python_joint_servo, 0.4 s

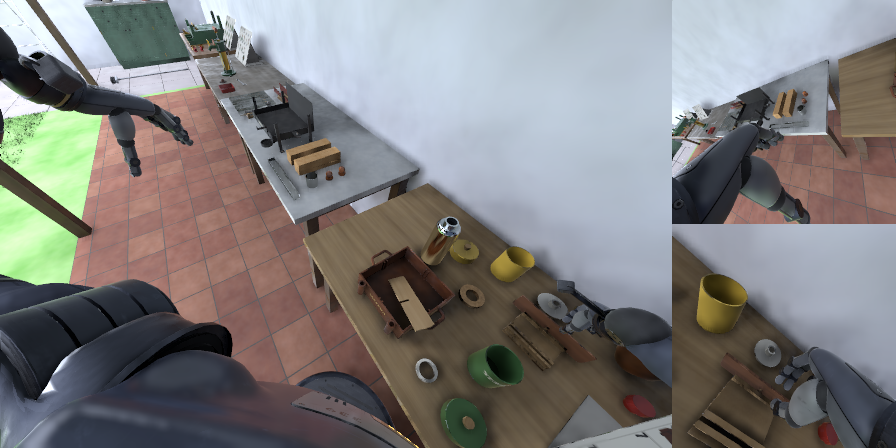R joints 36 67 -59 97 32 -60 75, 521 -453 102, -4 -2 -100, 84 -54 -2, 20, tips 15 29 125, 24 64 125, 6 64 125, -10 40 66, -21 39 59. L joints -41 72 85 116 89 -97 8, 342 505 466, 0 0 -100, -100 0 0, 96, tips 15 12 123, 21 -106 124, 4 -106 125, -13 -107 122, -28 -104 102. Torso joints 747. Base. Head 24 50. Camera 120 30 717, 59 26 -77, 40 -92 0
right.servo_j([0.622, 1.172, -1.023, 1.686, 0.551, -1.052, 1.303])
right.gripper.move(0.020)
right.move_thumb(0.015, 0.029, 0.125)
right.move_index(0.024, 0.064, 0.125)
right.move_middle(0.006, 0.064, 0.125)
right.move_ring(-0.010, 0.040, 0.066)
right.move_little(-0.021, 0.039, 0.059)
left.servo_j([-0.713, 1.252, 1.477, 2.030, 1.561, -1.697, 0.143])
left.gripper.move(0.096)
left.move_thumb(0.015, 0.012, 0.123)
left.move_index(0.021, -0.106, 0.124)
left.move_middle(0.004, -0.106, 0.125)
left.move_ring(-0.013, -0.107, 0.122)
left.move_little(-0.028, -0.104, 0.102)
torso.move(0.747)
base.move(0.000, 0.000, 0.000)
head.move(0.413, 0.871)

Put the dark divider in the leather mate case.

right.servo_j([0.596, 1.192, -1.006, 1.660, 0.540, -0.997, 1.351])
right.gripper.move(0.019)
right.move_index(0.024, 0.064, 0.126)
right.move_ring(-0.010, 0.041, 0.066)
right.move_little(-0.021, 0.038, 0.059)
